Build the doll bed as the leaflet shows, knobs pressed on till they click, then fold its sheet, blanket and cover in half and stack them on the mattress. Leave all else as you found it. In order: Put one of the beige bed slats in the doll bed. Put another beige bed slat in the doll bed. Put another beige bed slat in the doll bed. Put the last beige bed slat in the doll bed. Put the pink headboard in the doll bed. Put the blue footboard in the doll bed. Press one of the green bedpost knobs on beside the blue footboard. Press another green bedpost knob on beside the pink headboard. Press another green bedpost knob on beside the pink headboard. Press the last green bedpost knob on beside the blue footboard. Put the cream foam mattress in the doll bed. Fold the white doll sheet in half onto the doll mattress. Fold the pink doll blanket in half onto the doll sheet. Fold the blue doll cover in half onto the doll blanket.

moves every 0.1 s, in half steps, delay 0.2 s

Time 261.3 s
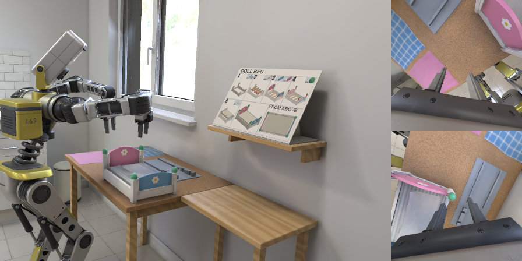C510 R433586662494598520532483593050e442537579 L387586678502598518468518407049e328528711

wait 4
R494500504500502500500 L496500506500502500500
R486502510500504500500 L490502516500504500500
R474504517498506500500 L479504530498506502500
R461506527496510502500 L471506541496510502500
R447506537496514502500 L461508557496514502500
R435508544496518502500 L450508571496518502500
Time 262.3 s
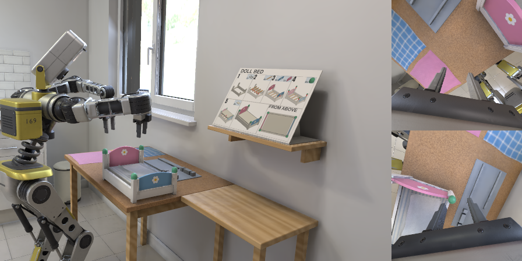C510 R430587663495598520534483593050e442536581 L384587681502598517466517408049e325528714

R429510548496520502500 L444508579494520502500
R427510550496520502497e492476578 L444510581494520502500
R425508550496520504500e484472584 L444510583496520504500
R425508550496520504500 L444510583496520504497
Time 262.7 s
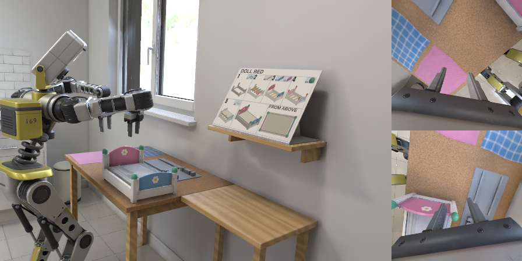C510 R417589673496599517546487588050e442533595 L374588695503599513454513412049e310531724

R425512550496520502500 L444512581494520504500
R427514550496520502500 L444514581494520502500
R427518550496520504500 L446518579496518502500
R429526550496520504500 L448526577496518504500
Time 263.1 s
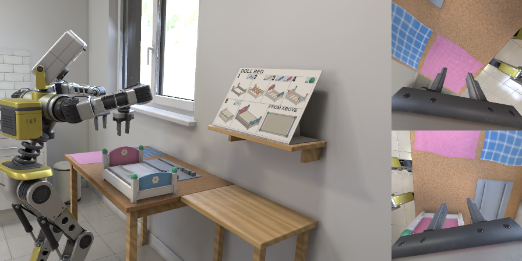C510 R401591684496599514559491580047e438528614 L362591713503600509441509420046e292535730

R433536550496518504500 L452536573498518504500
R439544549498516502500 L456544569498518502500
R443550547498514502500e456518565 L459550563498516502500e464520501
R447556543498514504500 L463556559498514504500e474516499
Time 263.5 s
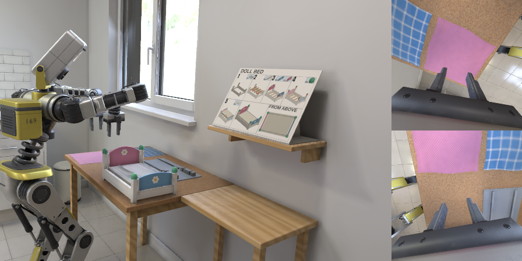C510 R385596695496599511570495571047e430529632 L351596730502600505430505429046e278540732

R449558543498514504500 L467558555498514504500e480522500
R453562541500512502500 L469560551498512502500
R459562537500510502500 L473562545498510502500
R465562529500510502500 L477564537498510502500
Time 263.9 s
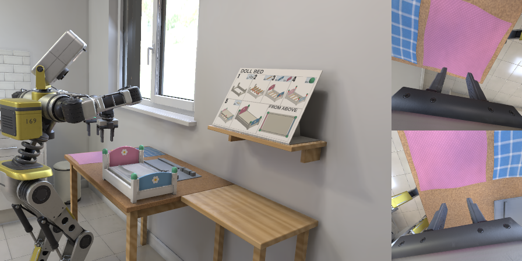C510 R373608704495599509578499563047e420535645 L343608743500600503422502437046e272545732

R478562519500506502500 L485562526
R488558512500504502500 L492558514
R496550504 L498550504502502500500
R498540502 L500542500
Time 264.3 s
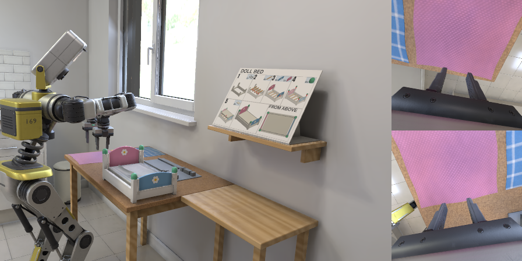C510 R366622711494599508582500558047e413544653 L338622751499600501418500442046e270551732

R500528500 L500528500
R500518500 L500516500
R500508500 L500508500
hold
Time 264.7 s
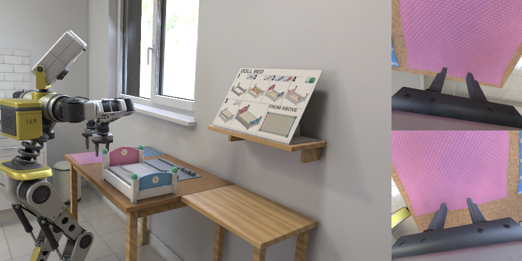C510 R365631711494599508582500557047e411549655 L337631752499600502418500443046e271555732

hold
hold
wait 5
R500504500 L500504500
R500508500 L500508500
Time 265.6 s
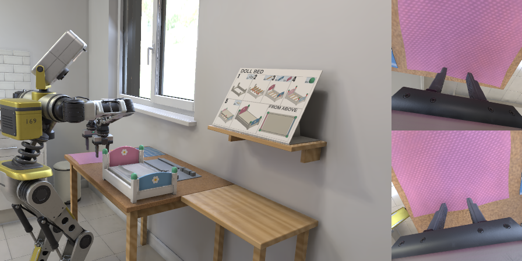C510 R365632711494599509582500557047e411550655 L337632752499600502418500443046e272556732

R498514498 L498516500
R498518498 L498518500
R500520498 L500520498
R500518500 L500518498
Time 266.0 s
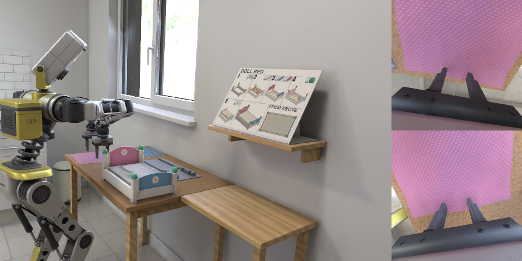C510 R365634711494599509582500557047e411551655 L337634752499600502418500443046e272556732

R500514500 L500514500
R500510500 L500510500
R500508500 L500508500
L500506500
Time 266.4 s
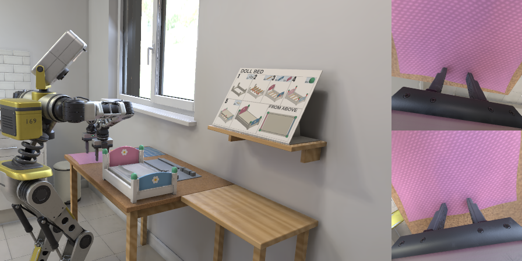C510 R365638711494599509582500557047e410553655 L337638752499600502418500443046e272558732

R500504500
R500506500500500500497 L500504500
R500504500500500500490
hold
